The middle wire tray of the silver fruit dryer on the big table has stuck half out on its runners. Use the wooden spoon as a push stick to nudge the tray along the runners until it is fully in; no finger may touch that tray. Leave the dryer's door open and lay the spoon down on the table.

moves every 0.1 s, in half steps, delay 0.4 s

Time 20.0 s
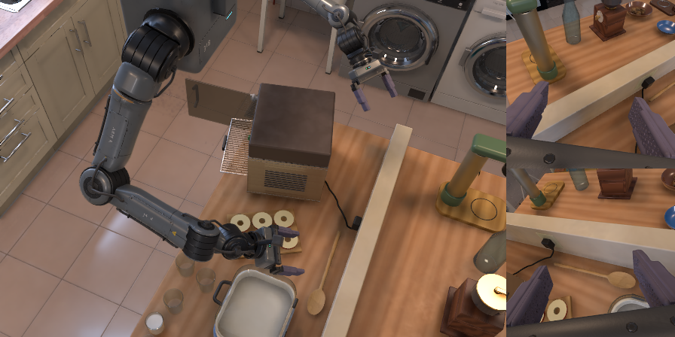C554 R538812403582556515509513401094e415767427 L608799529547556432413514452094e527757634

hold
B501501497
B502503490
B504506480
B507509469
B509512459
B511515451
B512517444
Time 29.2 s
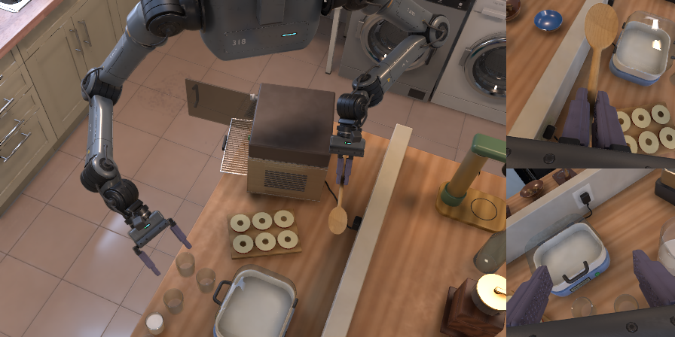C554 R456812396562556444428513432094e399767508 L570802453491569429402506517011e636749557

B491487514
B487481520
B484476525
B481471530
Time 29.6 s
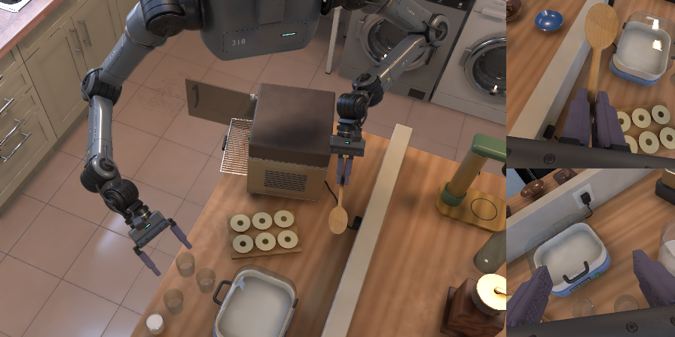C554 R456812396562556445428513432094e398767508 L570802454492569428402506517011e635749557

B478467536
B475462541
B473458545
B471454548
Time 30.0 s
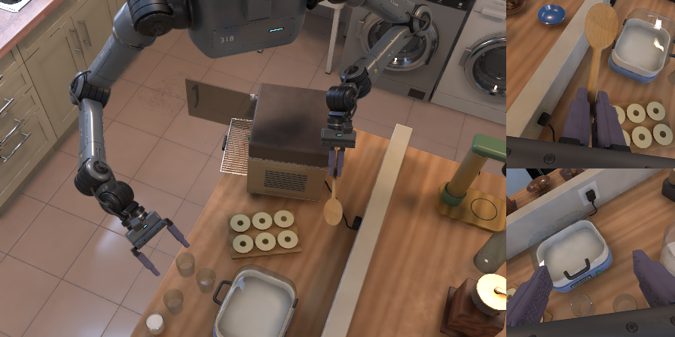C554 R455812397566556450434513426094e388767503 L563802463498569428401506509011e620749572

B468451552
B467448555
B465445558
B464442560
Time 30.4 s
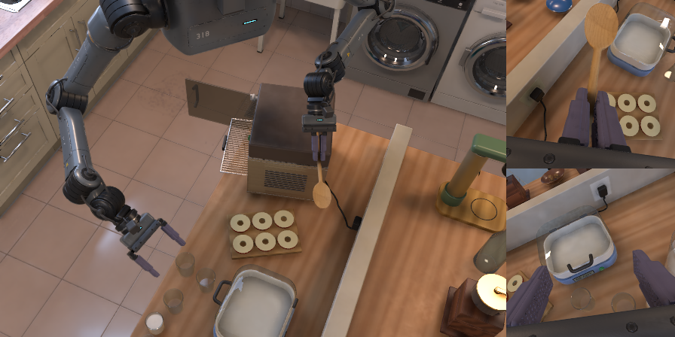C554 R453812397572556458443513419094e377767496 L553802475506569428400506497011e601749588

B463441561
B463440563
B463440564
B463440564
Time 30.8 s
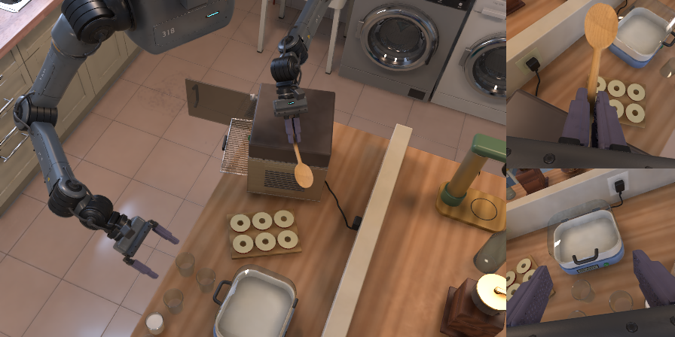C554 R450812397578556471458513410094e358767482 L535802492518569430402506480011e564749610

B463440562
B463441561
B464443560
B465445558
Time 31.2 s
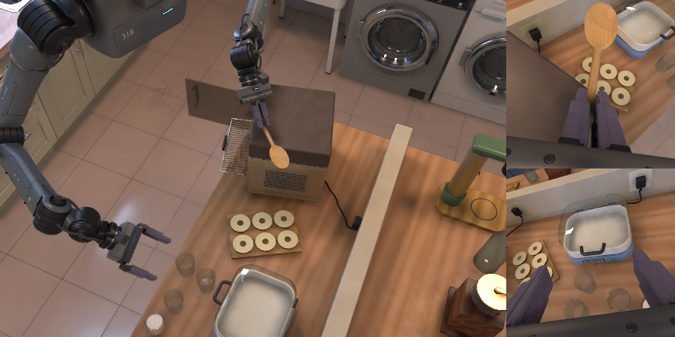C554 R447812397582556489478513403094e337767456 L509802508533569436409506459011e506749631

B466447556
B468450553
B471453549
B473457545
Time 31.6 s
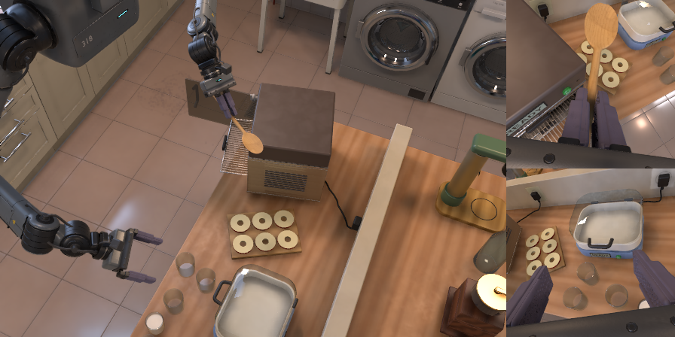C554 R444812396583556504497513401094e325767434 L485802516544569443418506443011e458749637

B475461542
B477466537
B480471532
B483475526
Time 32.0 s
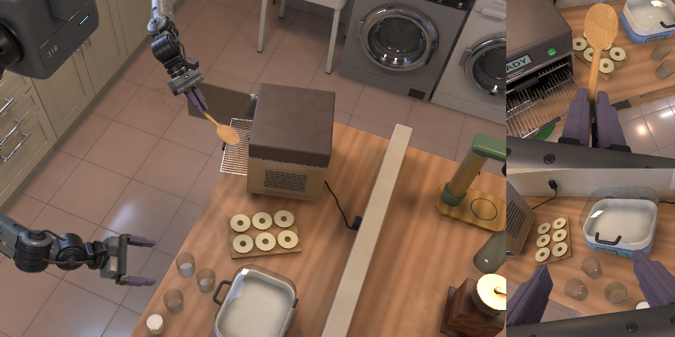C554 R442812394582556516510513401094e319767418 L466802519552569450427506432011e427749635

B487480521
B490486515
B494492510
B498497504
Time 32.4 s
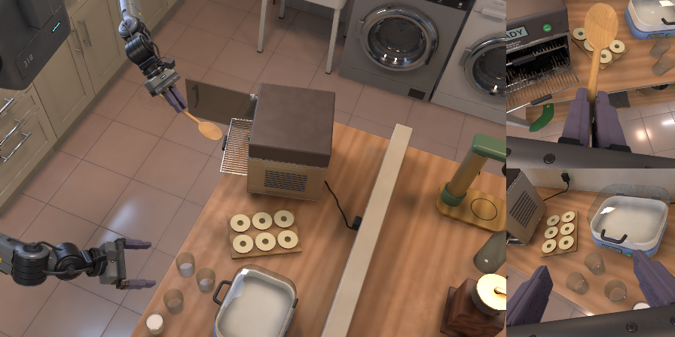C554 R441812393579556525522513403094e316767400 L449802520557569456435506424011e393749630

hold
hold
hold
hold
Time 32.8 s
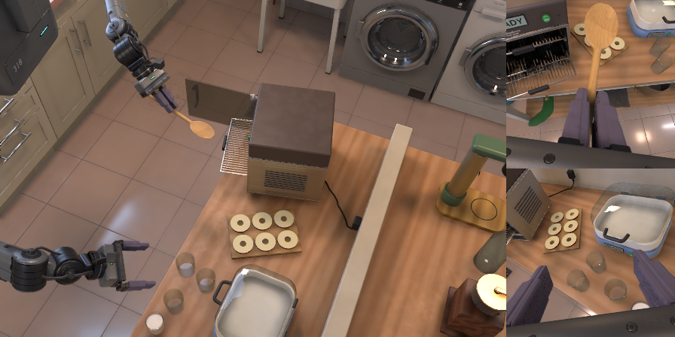C554 R440812393578556528525513404094e315767396 L445802520559569458438506422011e385749628

L498512503500496500500
L494526511500492500500
L489548517497488500500
L486568525497484500500
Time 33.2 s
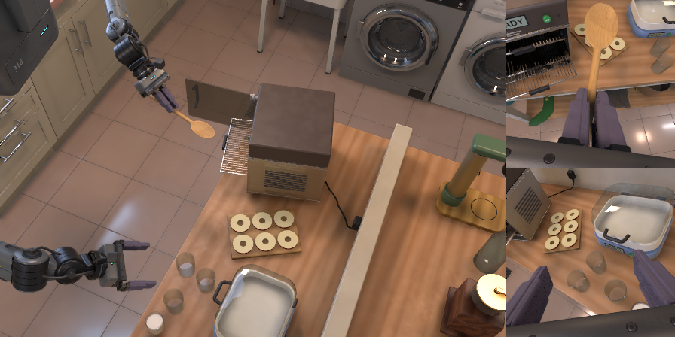C554 R441812393578556528525513404094e315767396 L445802520559569458438506422011e385749628

L483584532499478502500
L481594535499476502500
L481596535497474500500
L481596535497474500500
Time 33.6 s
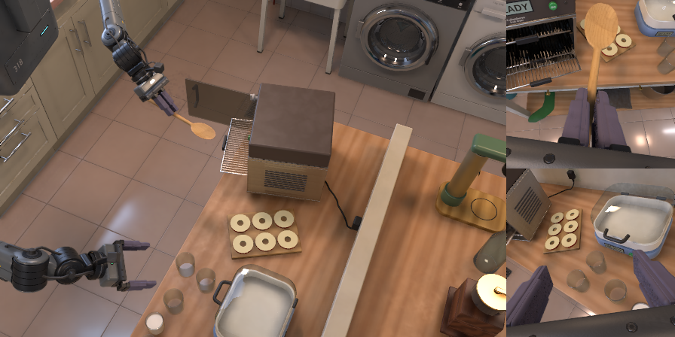C554 R441812393578556528525513404094e315767396 L443812524562569463445504417011e379753626

L479598537499474502500
L479596537499476502500
L481594535497476500500
L483590535497476500500
